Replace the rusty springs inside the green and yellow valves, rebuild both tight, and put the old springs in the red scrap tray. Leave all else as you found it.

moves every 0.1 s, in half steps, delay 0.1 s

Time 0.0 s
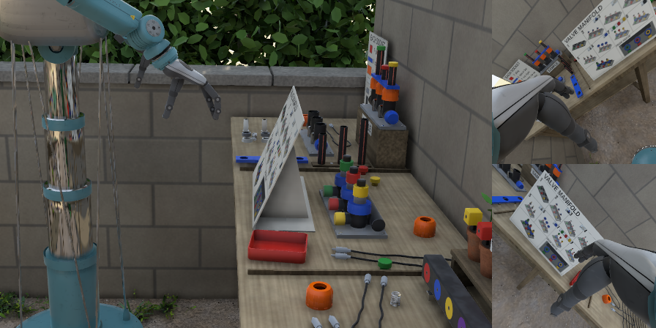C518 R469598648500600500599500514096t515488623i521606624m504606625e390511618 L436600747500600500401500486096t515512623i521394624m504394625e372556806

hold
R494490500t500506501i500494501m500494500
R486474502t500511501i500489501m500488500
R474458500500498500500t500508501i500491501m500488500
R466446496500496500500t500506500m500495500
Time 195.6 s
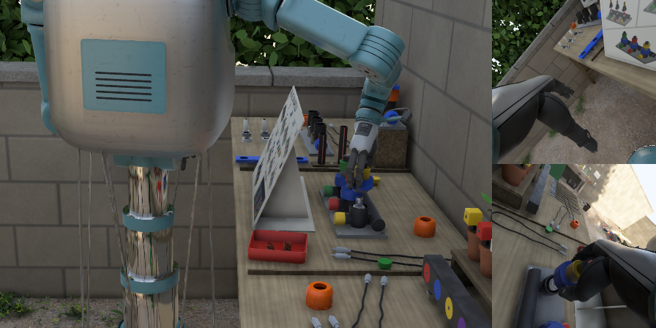C518 R574635641500600500453500412050t515515624i522581625m504579625e570553605 L462644702500600500487500401096t515512623i521394624m504394625e388600656

Rt502525495i499484498m500492499
Rt502518497i499488499m500494499
Rt502514498i499491499m500495499
Rt502511499i499492499m500496499
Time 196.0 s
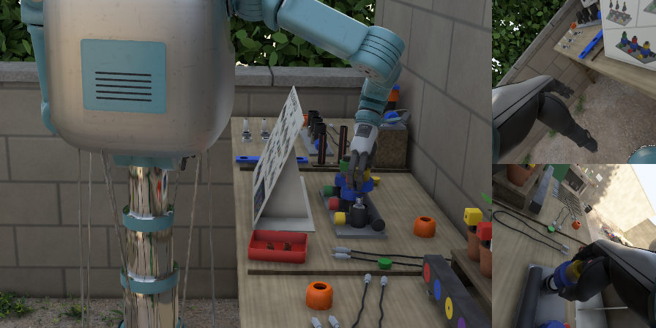C518 R574635641500600500454500411051t515515624i522581626m504580626e570553606 L462644702500600500487500401096t515512623i521394624m504394625e388600656

Rt501516498i499489499m501494499
Rt501525495i499484497m501492498
R500502500t503538489i499476495m501488497
R500510500t503542487i499473494m500486497
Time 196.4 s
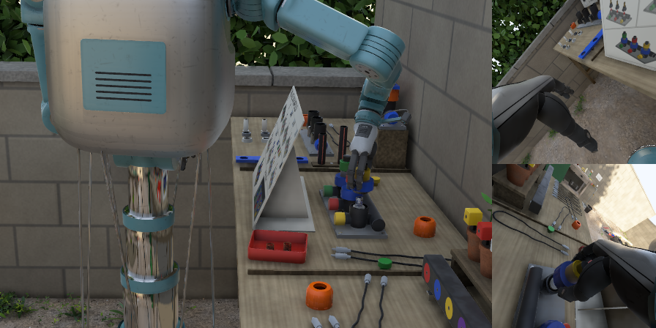C518 R574635641500600500454500411051t516514625i521581625m504580625e570553606 L462644702500600500487500401096t515512623i521394624m504394625e388600656

R501518502
R501524502t503539489i499474495
R498528501t503534491i499478496m501489497
R498528501t502527494i499482497m501491498
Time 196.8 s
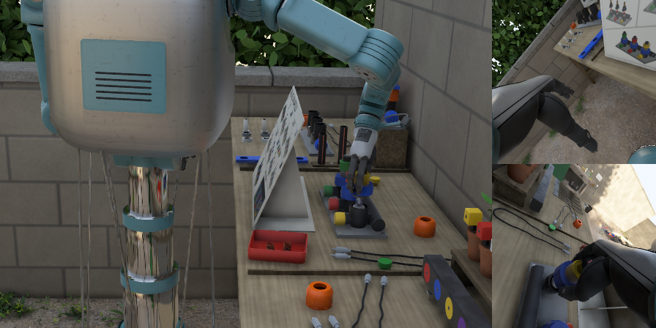C518 R574639641500600499454499411050t515515625i521581625m503579625e570555607 L462644702500600500487500401096t515512623i521394624m504394625e388600656

R500526500500498500500t501520497i500487499m501493499
R502524499t501515498i500490499m500495499
R500520500t501512498i500492499m500496499
R498512501
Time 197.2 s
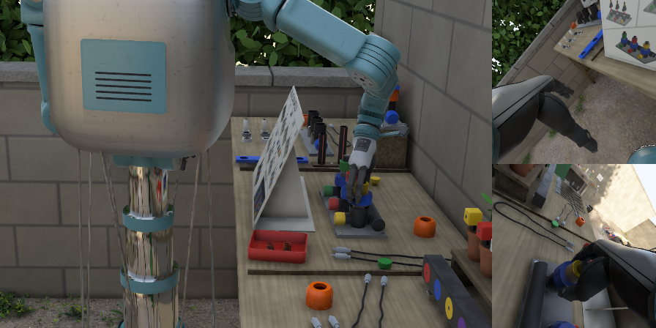C518 R574645641500600499455499411051t515514625i522581625m504580626e569559609 L462644702500600500487500401096t515512623i521394624m504394625e388600656

Rt501519497i499488499m501494499
R500500500t502530494i499481497m501490498
Rt504543487i499472494m501485497
Rt504544485i499471493m500485496
Rt504542486i499472493
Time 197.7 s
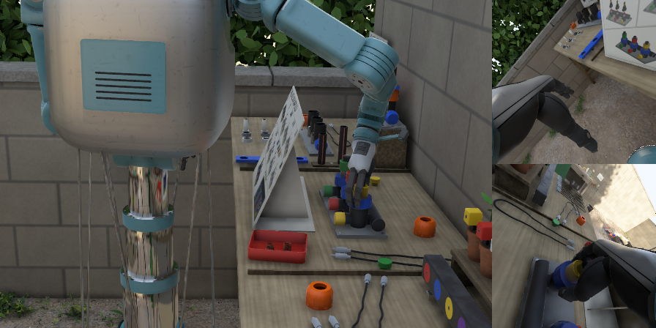C518 R574647641500600500455499411051t515514624i521581625m504579625e568560610 L462644702500600500487500401096t515512623i521394624m504394625e388600656

R500506500t503538489i499474495m500487497
R500516500t502533491i499478496m501488497
R500518500500526500500t501517497i499489499m500494499
R500510500502570499500t500501500i499500500m500499500
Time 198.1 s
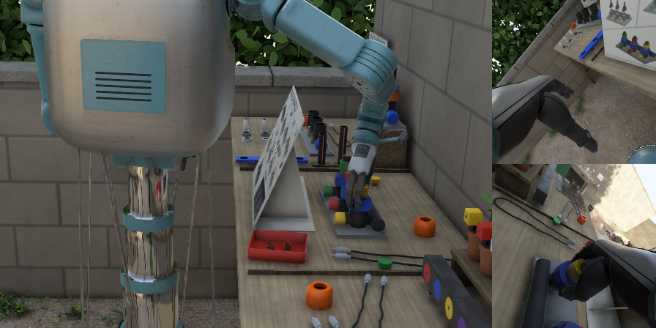C518 R574649641500600499453499412050t515515624i522581625m504579625e568561610 L462644702500600500487500401096t515512623i521394624m504394625e388600656

R499506498502602499500t500499500i500501500m500501500
R500506500500612500500
R500504500500614500500t501505500i500499500m500499500
R499502498500614500500t502516498i499492499m500495499
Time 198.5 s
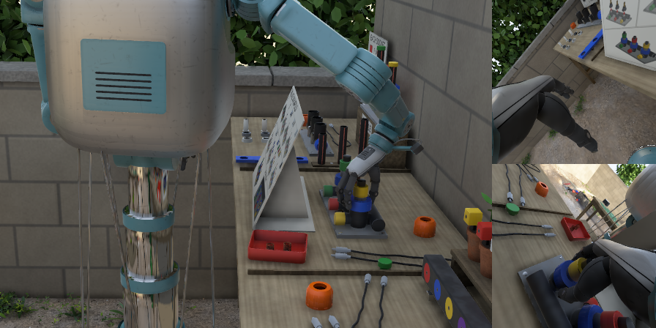C518 R574649641500600500406500465055t514512624i522583625m504581626e564565605 L462644702500600500487500401096t515512623i521394624m504394625e388600656

R499500498500612500500t503530494i499482498m500490498
R499500498500612500500t505543487i499473495m501485496
R498500499500614500500i499475495m501487496
R498500499500614500500t505536490i499479496m501489497
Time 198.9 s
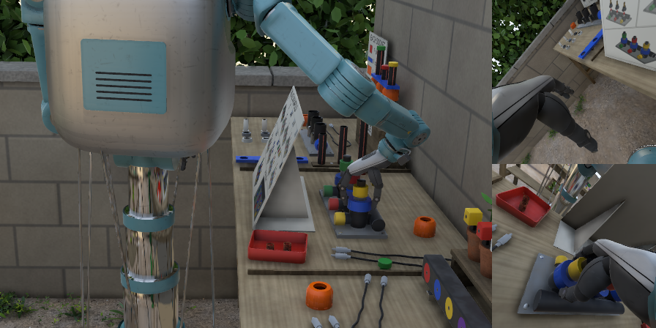C518 R574650641500600500411500546050t513514624i522580625m504579625e553569594 L462644702500600500487500401096t515512623i521394624m504394625e388600656

R498500499500612500500t505529493i498484497m500492498
R496500499500612500500t505522496i499489499m500494499
R496500499502612499500t505517498i499492499m500496499
R496500499502614499500t504513499i499494500m501497500
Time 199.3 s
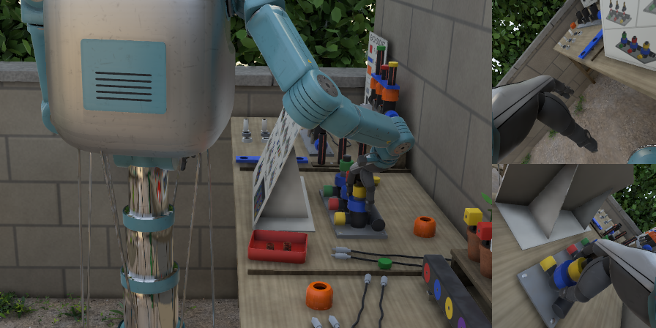C518 R574650641500600499475501597051t514514624i521581625m503579625e535573581 L462644702500600500487500401096t515512623i521394624m504394625e388600656

R496498501502588499500t504510499i499496500m501498500
R497498503502544499500t504508500i499496500m501498500
Rt504510499i500494499m501496499
Rt504516498i500490499m501494499
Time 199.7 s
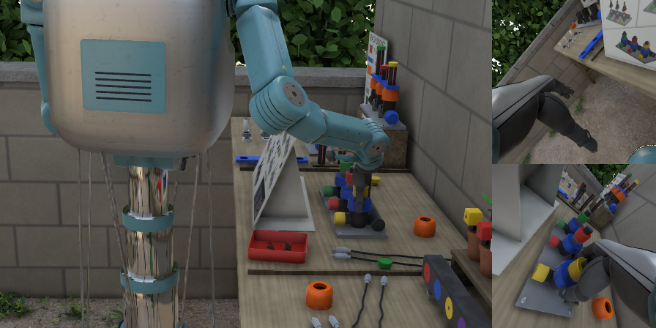C518 R574650640500600500526500597053t514514624i521582626m504580626e518575577 L462644702500600500487500401096t515512623i521394624m504394625e388600656

Rt504525495i500485498m500492498
Rt502513499i499493500m500496500
Rt500499500i499500500m500501500
R495498505500496500500t500498500i500501500m500502500
Rt500498500i500502500m500502500
R499500502500474500500t501498500i500503500m500502500
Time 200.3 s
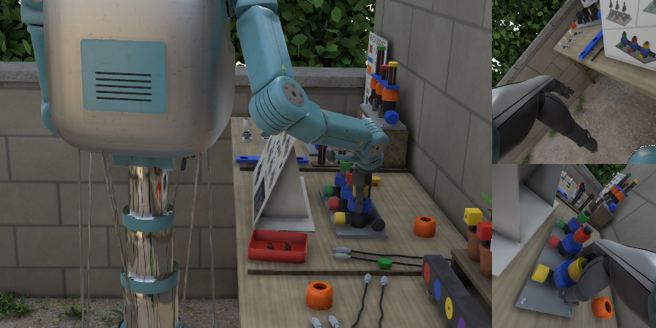C518 R574650641500600500525500597055t514512624i521583625m503581626e518575577 L462644702500600500487500401096t515512623i521394624m504394625e388600656

R500500500500432500500t501498500i500504500m500503500e566484507
R500500500500400500500t501496500m500504500
R501498502500390500500i500501500
R501498502500388500500t500498500m501502500
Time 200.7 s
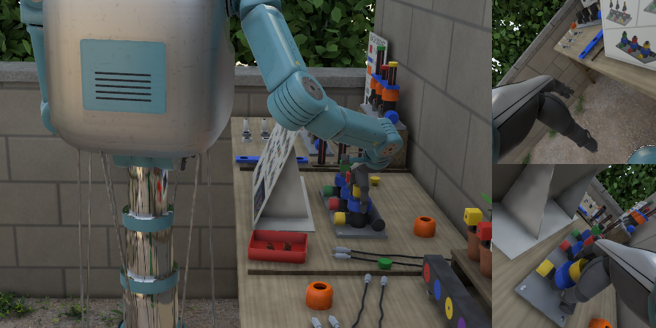C518 R574650641500600500482500598061t514509624i521586625m503584626e530573579 L462644702500600500487500401096t515512623i521394624m504394625e388601656

R501498502500388500500
R502498499500388500500
R502500499500388500500
R500500500498390501500
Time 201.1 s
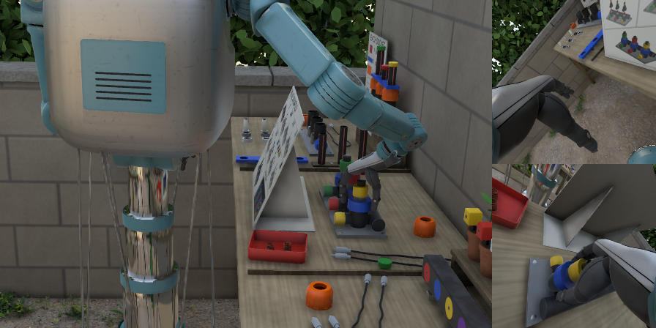C518 R574649641500600501421500562064t515507624i521586625m504586626e550569590 L462644702500600500487500401096t515512623i521394624m504394625e388601656

R500498500498390501500t500501500
R500498500500388500500
R501498502500388500500
R500500500500390500500t500505500i500495500m500495500
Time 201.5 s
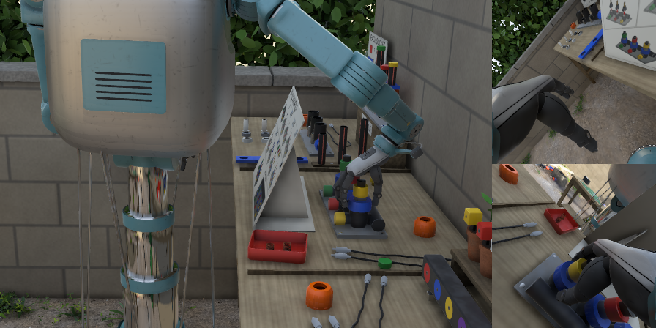C518 R574649641500600500404500473064t515508624i521586625m504586626e562565603 L462644702500600500487500401096t515512623i521394624m504394625e388601656

R500500500500390500500
R500500500500416500500i500495500m500495500
R500498500500460500500t500499500i500499500m500499500
R500500500500516500500t501517498i500489499m500495499
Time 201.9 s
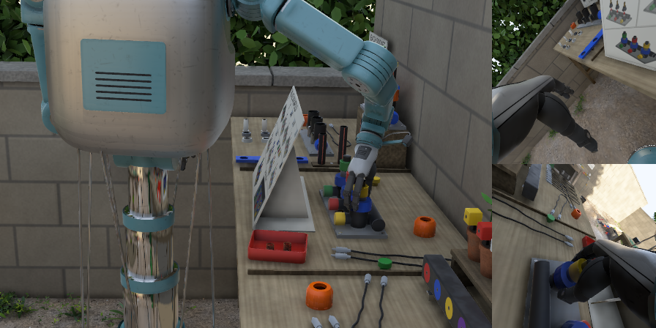C518 R574649641500600500448500414056t515511625i521582625m504581626e568561610 L462644702500600500487500401096t515512623i521394624m504394625e388601656

R500500500500568500500t503535492i500478496m500489497
R499502502502600499500t505547484i499469492m500484495
R498502501500610500500t505542487i499471493m500486496
R498500501500612500500t504539489i499473494m500485497
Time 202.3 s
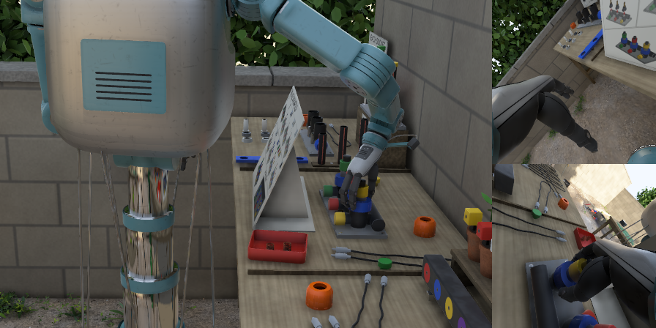C518 R574649641500600500420500440050t515515624i522580625m504580625e565563607 L462644702500600500487500401096t515512623i521394624m504394625e388601656

R498500501500612500500t503532492i499477496m501488498
R498502501502612499500t502525495i499482497m500491498
R498502501502612499500t501517497i499488498m500494499
R500502500500612500500t501513498i499491499m500495499
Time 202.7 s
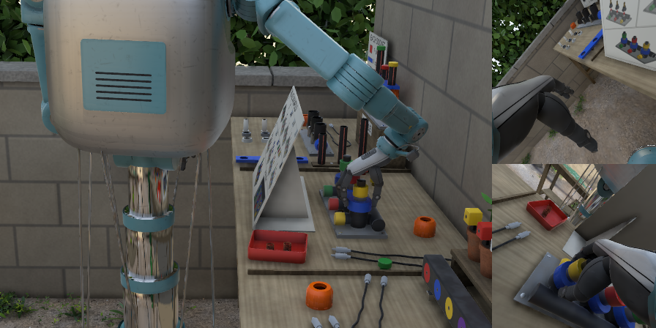C518 R574649641500600500402500518051t515514624i522580625m504579625e557567596 L462644702500600500487500401096t515512623i521394624m504394625e388601656

R500502500500612500500t501510499i499493500m500496500
R500500500500610500500t501508500i499495500m500497500
R500500500500610500500t501510500i499494500
R500502500500612500500t502516499i499490499m500495499
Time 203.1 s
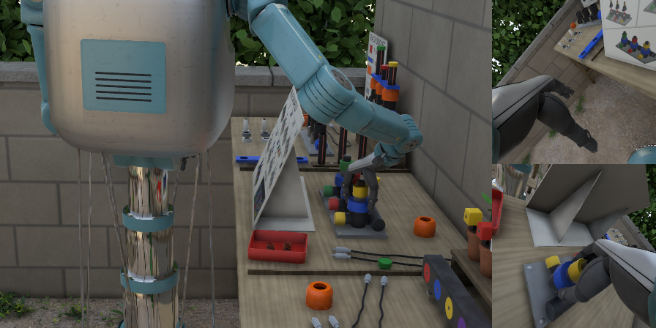C518 R574649641500600500447500585053t515512624i521580626m504579626e540571583 L462644702500600500487500401096t515512623i521394624m504394625e388601656

R500502500500612500500t502523496i499486498m500493498
R500500500502586499500t501511499i500493499m500496499
R500500500502542499500t500499500i501500500m500500501
Rt500498500i500501500m500501500
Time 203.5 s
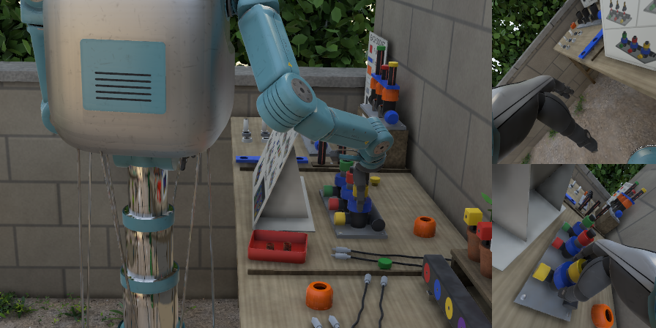C518 R574649641500600500520500598052t515513625i521580626m504579625e520574576 L462644702500600500487500401096t515512623i521394624m504394625e388601656

R500500500500498500500t500498500i500502500m500502500
R498502501500472500500t500498500i499502500m500503500
R498502501500432500500t500497500i500503500m500503500
R500502500500402500500t500496500i500504500m500504500
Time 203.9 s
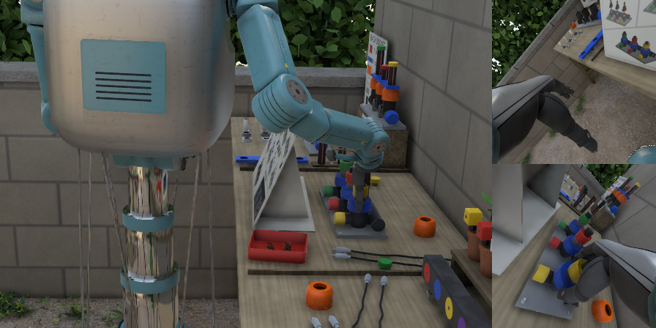C518 R574649641500600500518500598057t515510625i521583626m504582626e521574576 L462644702500600500487500401096t515512623i521394624m504394625e388601656

R502500501500390500500t500498500i500503500m500504500
R501498502500388500500
R500498500500388500500
R500500500500388500500
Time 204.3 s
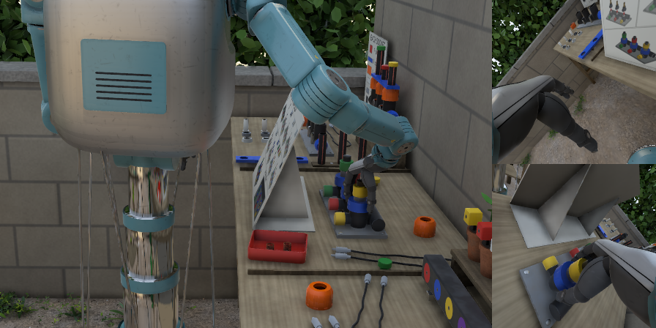C518 R574650641500600500453500588063t515507625i521586626m504586626e542570583 L462644702500600500487500401096t515512623i521394624m504394625e388601656

R501500502498388501500
R502500501498388501500
R502500499500390500500
R500500500500390500500
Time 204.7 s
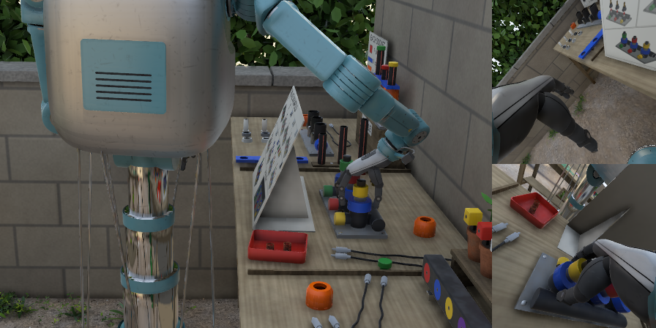C518 R574649641500600500401500515064t515507625i521586626m504586626e558567597 L462644702500600500487500401096t515512623i521394624m504394625e388601656

R498498501500388500500
R500498500500388500500t501504500i500496500m501495500
R500500500500390500500
R500500500500416500500t500504500i500496500m500495500
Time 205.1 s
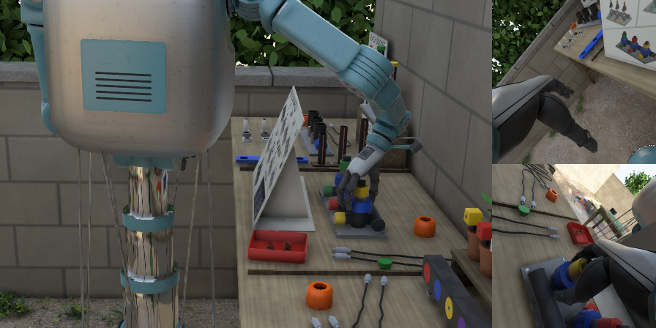C518 R574649641500600500423500437063t515508625i521585626m504586626e566563607 L462644702500600500487500401096t515512623i521394624m504394625e388601656

R500500500500460500500t500504500i500495500m500495500
R500500500500516500500t500504500i500499500
R501500502500568500500t500507499i500495499m500497499
R501502502500600500500t502526495i499484497m500491497
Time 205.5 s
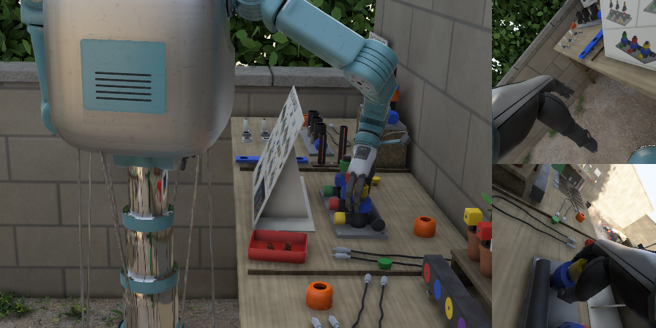C518 R574649641500600500447500415055t515511625i521582626m504580626e568561610 L462644702500600500487500401096t515512623i521394624m504394625e388601656

R498502501500612500500t504542488i499472494m500485496
R498500501500612500500t504543486i499470493m500484495
R498500501500610500500t503540488i499471494m500483496
R498500501500610500500t503534491i499477495m501487497
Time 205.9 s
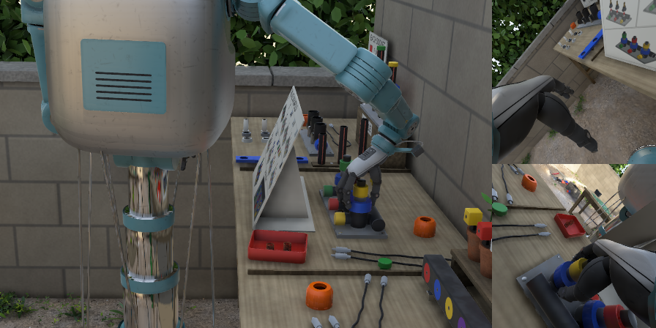C518 R574649641500600500403500478050t515514624i522580625m504579625e562565603 L462644702500600500487500401096t515512623i521394624m504394625e388601656

R498500501500612500500t502527494i498482497m501489498
R501500502500612500500t501519497i499487499m501492499
R500500500500610500500t501514498i499491499m500495499
R500500500502610499500t501511499i499493499m500496499
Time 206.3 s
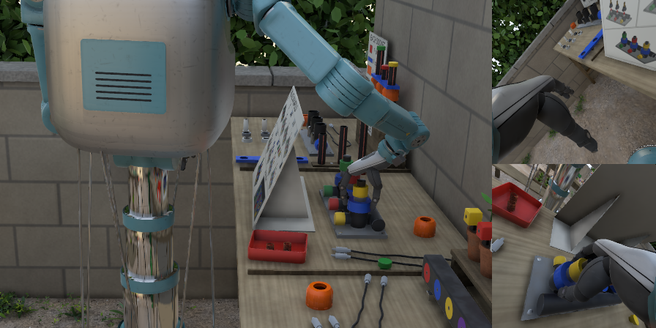C518 R574650641500600500418500557051t515513624i522580625m504579625e550569590 L462644702500600500487500401096t515512623i521394624m504394625e388601656

R500502500499610498500t500508499i499494499
R500502500500612500500t500507500i499495500m501497500
R500500500500612500500t501511499i499493499m501495499
R500500500502586499500t501519498i499489499m501493499
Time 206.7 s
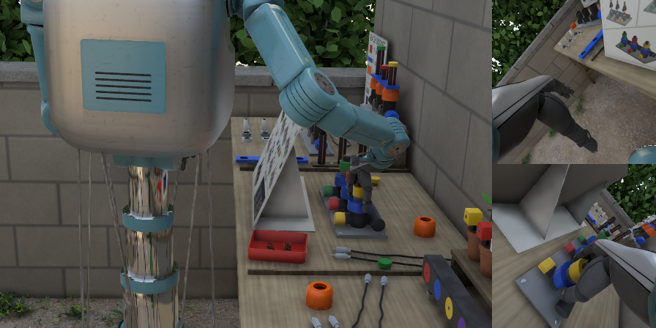C518 R574650641500600500486500599053t515512624i521580625m504579625e530572578 L462644702500600500487500401096t515512623i521394624m504394625e388601656

R500500500502542499500t502527495i499483497m500490497
Ri499483498
Rm500490498
Rt502523496i499484498m500491498
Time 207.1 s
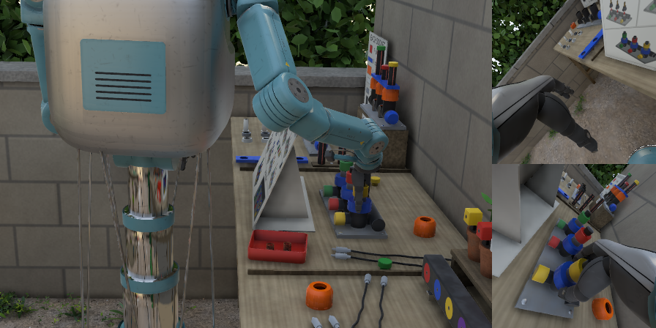C518 R574650641500600500525500597051t515513624i521580625m504579625e520573576 L462644702500600500487500401096t515512623i521394624m504394625e388601656

Rt501512499i500492499m500496499
Rt500501500i500500499m501500500
Rt500499500i500501500m500501500
R500500500500498500500t500499500i500502500m500502500
R498500501500474500500t500498500i500502500m500502500
R498502501498432501500t500498500i500502500m500503500
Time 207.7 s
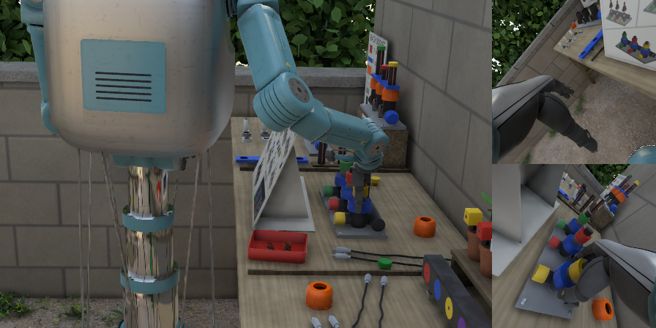C518 R574650641500600500522500597056t515511625i522582625m504581626e520573576 L462644702500600500487500401096t515512623i521394624m504394625e388601656

R500502500498402501500t500496500i500503500m500505500
R502500499500390500500t500497500
R501498502502388501500t500499500
R501498502501388502500
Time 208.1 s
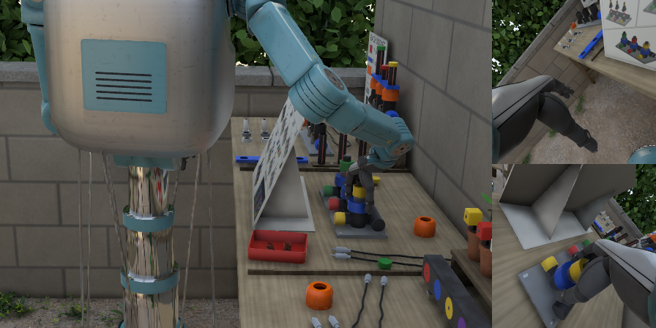C518 R574650641500600500462500593063t515508625i522585625m504585626e537570580 L462644702500600500487500401096t515512623i521394624m504394625e388601656

R500500500500388500500
R502500499500388500500
R502500499498390501500
R502500499498390499500
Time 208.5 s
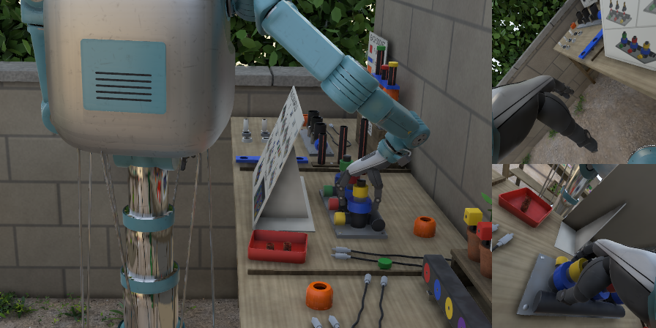C518 R574650641500600501403499525063t515508625i522585625m504586626e555567594 L462644702500600500487500401096t515512623i521394624m504394625e388601656

R500500500499388498500
R500500500500388500500
R500500500500390500500t500504500i500495500m500495500
R501498502500390500500
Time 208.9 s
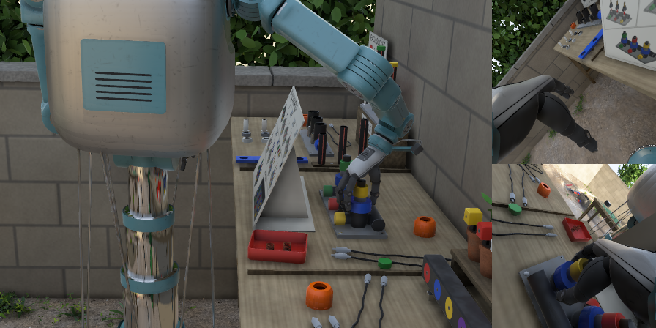C518 R574650641500600500416500445063t515508625i522585625m504586626e565564606 L462644702500600500487500401096t515512623i521394624m504394625e388601656

R499498502500416500500t500504500i500495500m500495500
R500500500500460500500t500504500i499500500m500496500
R500502500500516500500t500499500
R500502500500568500500t501516498i499489499m500494499
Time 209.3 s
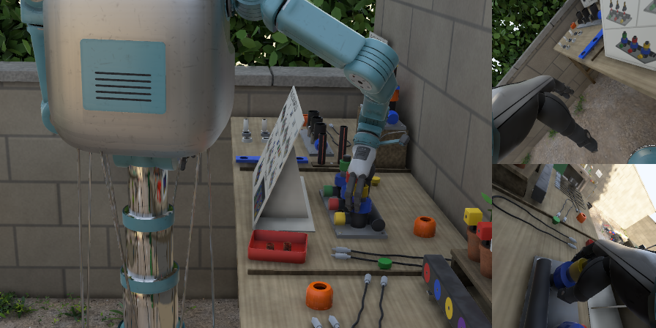C518 R574650641500600500451500413055t515511625i521582625m504581626e568560611 L462644702500600500487500401096t515512623i521394624m504394625e388601656

R500500500500600500500t503534492i500476496m500488497
R500500500500610500500t505547484i500468492m501484495
R500500500500612500500t504542487i499471493m501486496
R500500500500612500500t504538489i498473494m500485496
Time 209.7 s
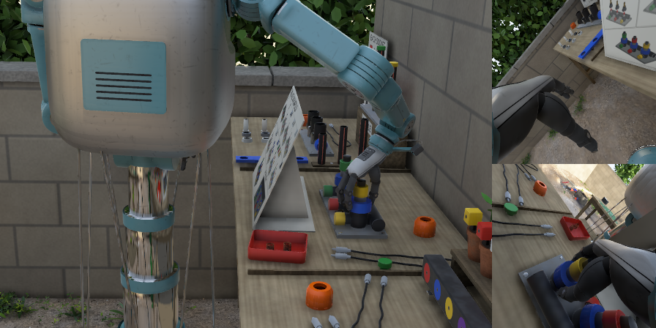C518 R574650641500600500405500467050t515515624i522580625m504579625e565563606 L462644702500600500487500401096t515512623i521394624m504394625e388601656

R498500501502612499500t503530493i498478496m500488497
R498500501502610499500t503522496i499483498m500491499
R498500501500610500500t502516498i500488499m500494499
R500500500500610500500t501512499i500491499m500495499
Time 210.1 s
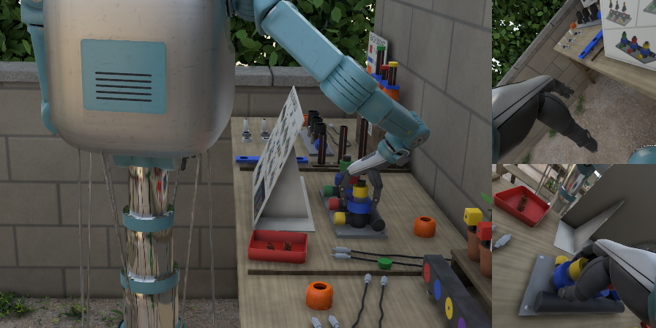C518 R574650641500600500412500548051t515513624i521580625m504579626e554567593 L462644702500600500487500401096t515512623i521394624m504394625e388601656

R500502500500610500500t501509499i500493499m500497499
R499502498500610500500t501508499i499495499m500498499
R499500498500612500500
R498500501500612500500t502514499i499491499m500495499
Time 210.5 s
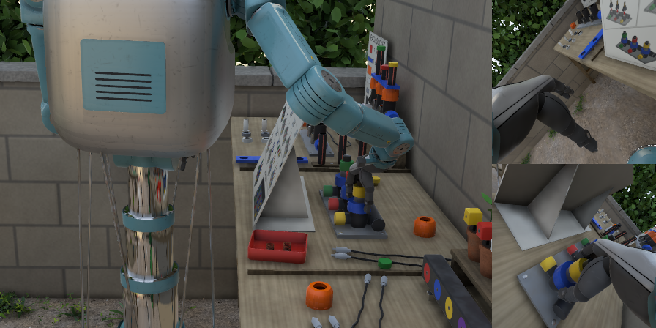C518 R574650641500600500476500597053t515512624i521581625m504579625e536571580 L462644702500600500487500401096t515512623i521394624m504394625e388601656

R498500501502586499500t501506500i500495500m500497500
R498500501501540498500t500499500i500499500m500499500
R499500502t500498500i500501500m500501500
Rt500498500i500501500m500501500
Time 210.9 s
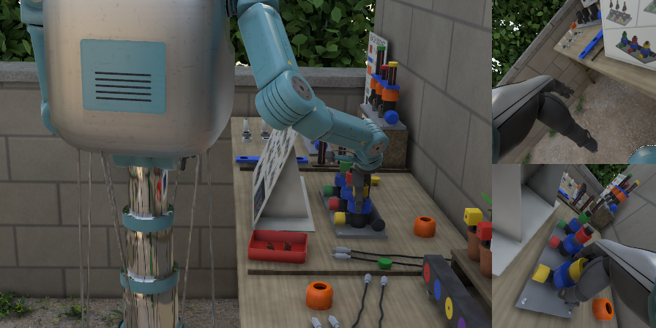C518 R574650641500600500525500597054t514511624i521581625m504580626e521572575 L462644702500600500487500401096t515512623i521394624m504394625e388601656

R498500501500474500500t500498500i500502500m500503500
R498500501500432500500t500497500i500503500m500503500
R500502500500402500500i500504500m500505500
R502502501501390502500t501498500i500502500
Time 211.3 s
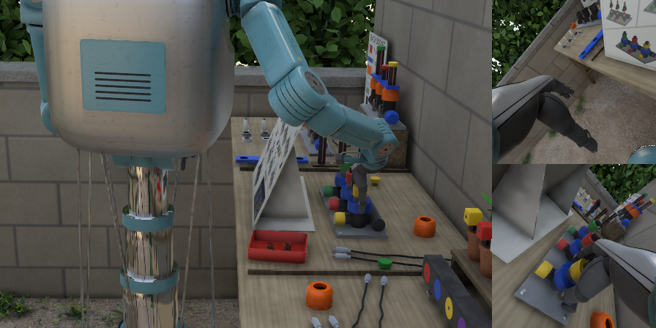C518 R574650641501600500493500600060t514509624i521584625m504583626e528570576 L462644702500600500487500401096t515512623i521394624m504394625e388601656

R501500502501388502500i500501500
R500498500500388500500
R500498500498388501500
R500500500498388501500
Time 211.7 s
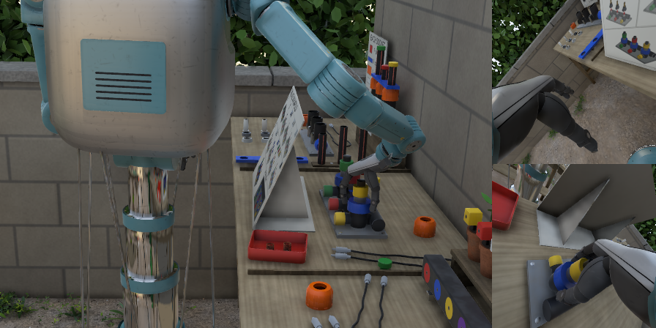C518 R574650641500600501422499562063t515508624i521586625m504586626e547568586 L462644702500600500487500401096t515512623i521394624m504394625e388601656

R502500499499388498500
R502500499499388498500
R500500500498388501500
R500500500498390501500
